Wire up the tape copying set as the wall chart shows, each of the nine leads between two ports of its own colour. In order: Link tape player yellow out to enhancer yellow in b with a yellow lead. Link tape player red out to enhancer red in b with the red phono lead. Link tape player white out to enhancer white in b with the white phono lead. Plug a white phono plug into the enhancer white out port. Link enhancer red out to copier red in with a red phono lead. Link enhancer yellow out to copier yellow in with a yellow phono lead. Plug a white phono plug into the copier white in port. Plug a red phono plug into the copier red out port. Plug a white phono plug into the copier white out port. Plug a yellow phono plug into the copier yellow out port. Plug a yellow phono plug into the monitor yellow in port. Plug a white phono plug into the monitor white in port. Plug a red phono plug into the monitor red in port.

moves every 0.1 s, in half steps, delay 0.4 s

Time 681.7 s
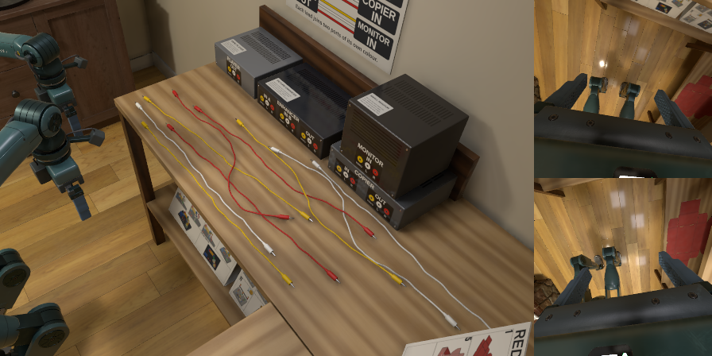C547 R402690411499600500563500422110e377638341 L375704487499600500563500422110e307664516

hold
B502499500
B509495500
B518490499
B527484498
B534480498
B541476498
B548472497
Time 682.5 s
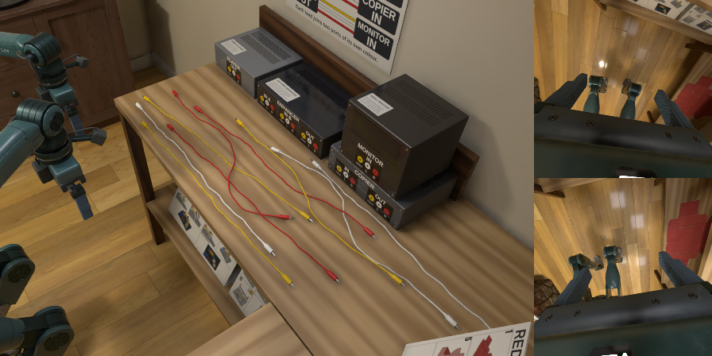C547 R404690411500600500563500422110e379638341 L377704488500600500563500422110e309664516

B553469497
B557467497
B559465496
B560464496
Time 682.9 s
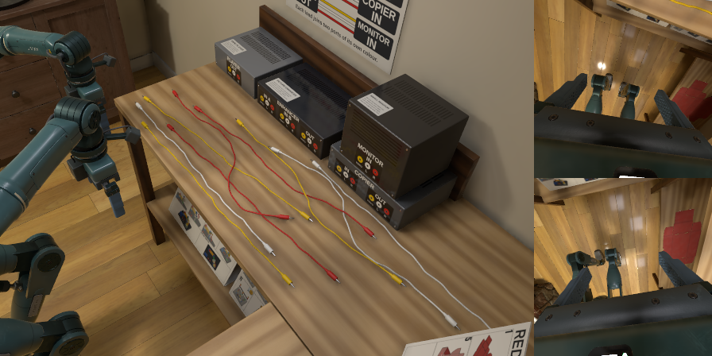C547 R422690413499600500562500422110e394638343 L395704490499600500563500422110e325664519

B560465496
B559466497
B556467497
B552470497
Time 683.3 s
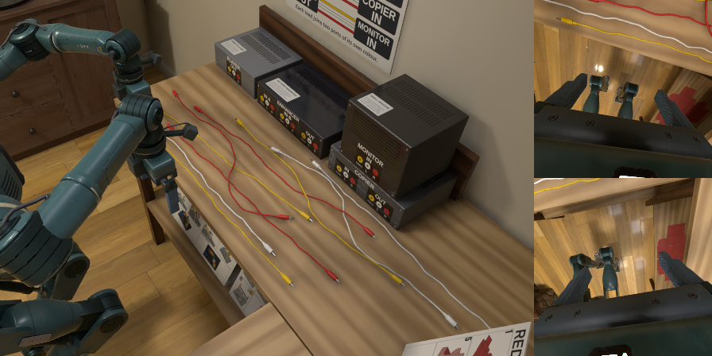C547 R450690416499600500561500421110e420638346 L424704493499600500562500421110e353664522

B546473497
B540477498
B533481498
B525485498
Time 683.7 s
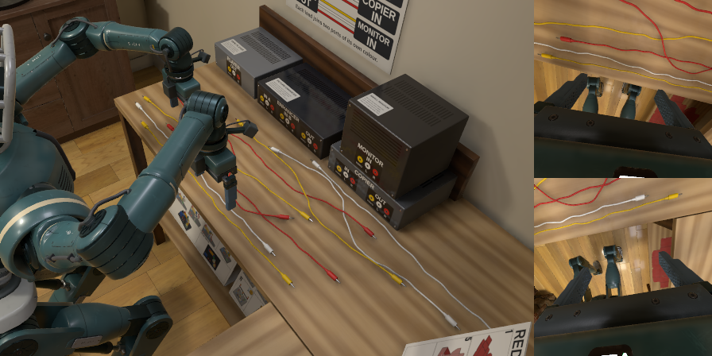C547 R475690418499600500561500421110e448638349 L450704496499600500561500421110e383664526

B516490499
B508495500
hold
hold
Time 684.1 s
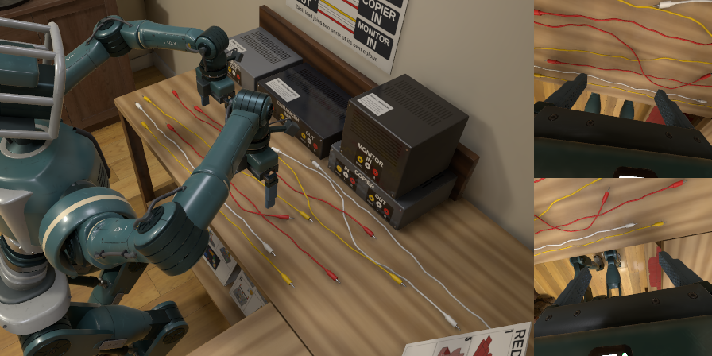C547 R496690420499600500560500420110e468638351 L471704497499600500560501420110e404664528

hold
hold
hold
E504505
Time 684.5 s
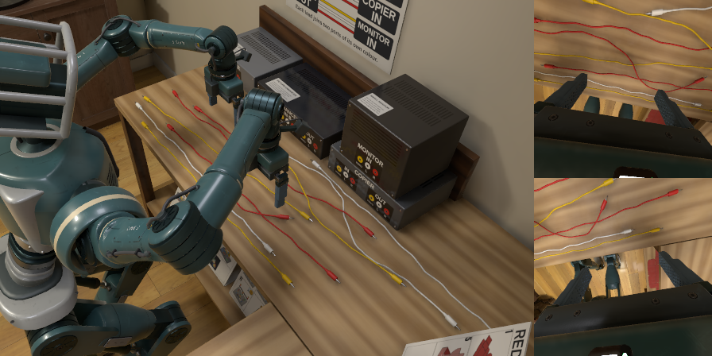C547 R500690420499600500560500420110e473638351 L476704498499600500560500420110e409664529

E518522
E534543
E542553
E533542
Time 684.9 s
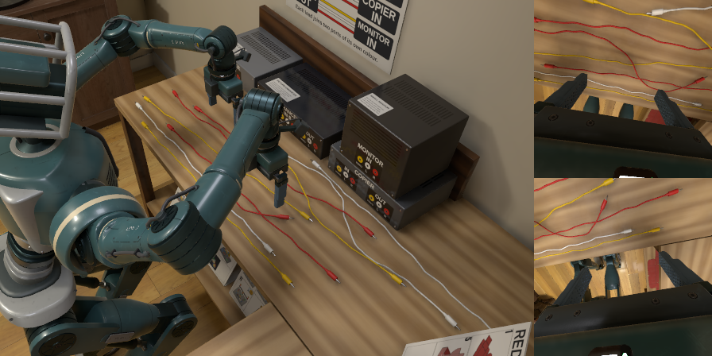C547 R500690420499600500560500420110e473638351 L476704498499600500560500420110e409664529

hold
hold
hold
hold
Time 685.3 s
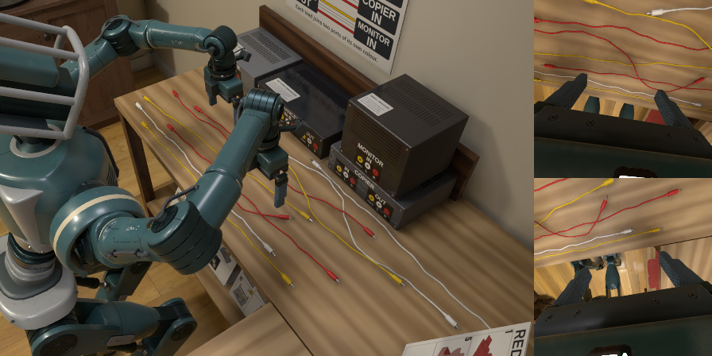C547 R500690420499600500560500420110e473638351 L476704498499600500560500420110e409664529

hold
hold
hold
hold
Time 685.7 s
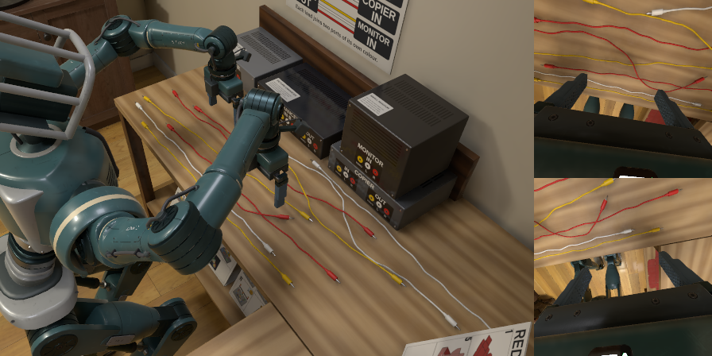C547 R500690420499600500560500420110e473638351 L476704498499600500560500420110e409664529

R498500503503504502500
R498500508508508502500
R497498512511512505500e495502492
R496498518516516508500e494500491
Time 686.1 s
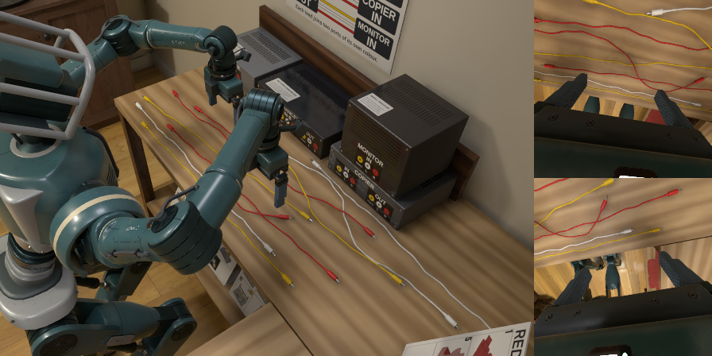C547 R500690420499600500560500420110e473638351 L476704498499600500560500420110e409664529

R495496523521522508500e493502489
R495492527526528511500e493504484
R495488532528532515500e493506481
R499484537533536518500e493508481
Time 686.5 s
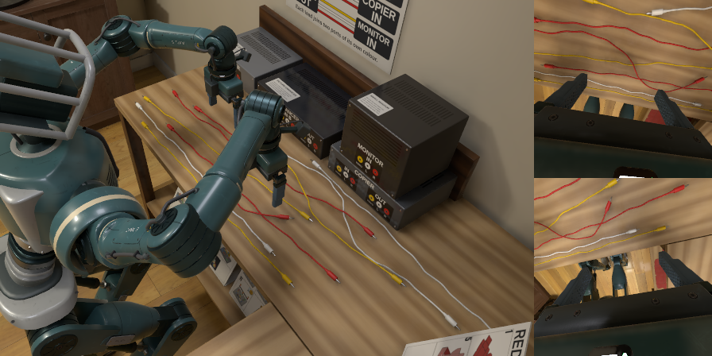C547 R500690422497600505556505417110e473638350 L476704498499600500560500420110e409664529

R502478539536542522500e490510478
R504468543540546527500e490512475
R509460543544550532500e490514475
R518450544546556535500e489516472
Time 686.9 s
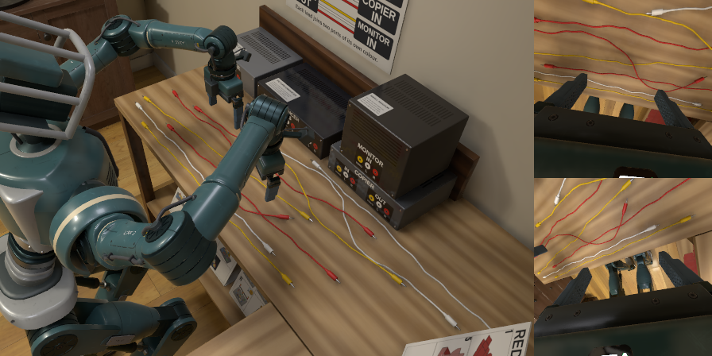C547 R499689428492597523538525411110e471639347 L476704498499600500560500420110e409664529

R527440540549560542500e489518472
R538430533553562547500e488520469
R549422523557564553500e488522469
R563416513559566562500e488524469
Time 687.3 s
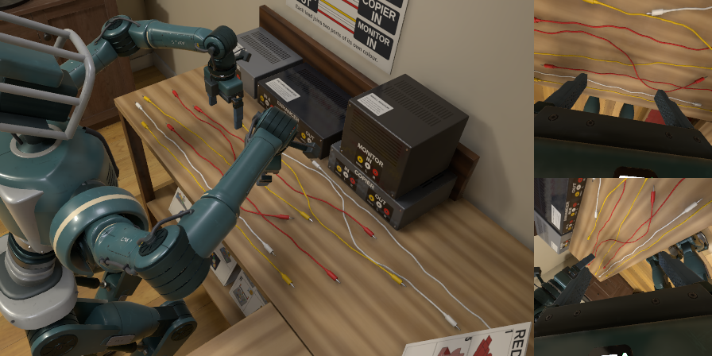C547 R500681438487581557494557418110e469641343 L476704498499600500560500420110e409664529

R577414498563566569500e490528470
R591414478567566574500e490530470
R604418456571564579500e491534469
R614428436576564586500
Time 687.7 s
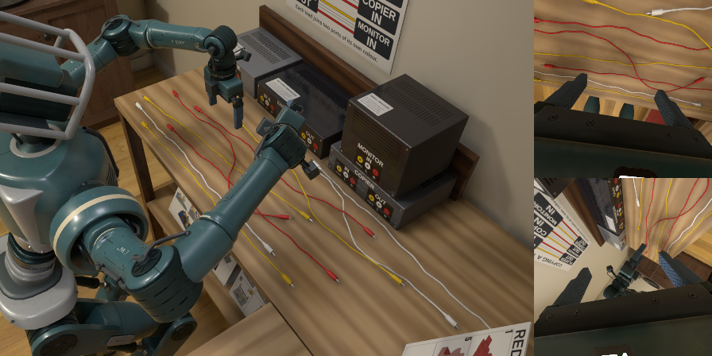C547 R509666444498549587440569459110e467645337 L476704498499600500560500420110e409664529

R621444417582562592500
R622462396587558595500
R621486382593556597500
R615512373599552598500
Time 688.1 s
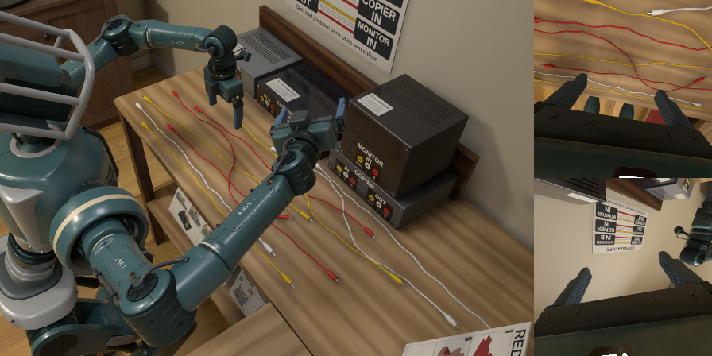C547 R529648438527509596406526524110e465651331 L476704498499600500560500420110e409664529

R603540373606548600500
R588560383613544599500e516566489
R570570405616538594500
R555572433618532586500
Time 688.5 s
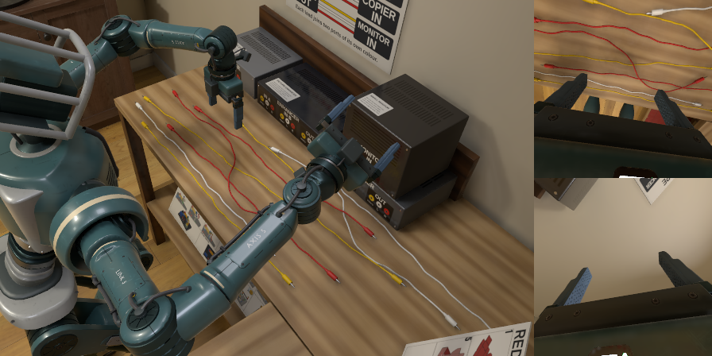C547 R552642419563488577430449549110e464660325 L476704498499600500560500420110e409664529

R542564469616526578500
R530550504609518571500
R521540531598514562500e559564545 Le500500500
R515538549582512557500e553542547
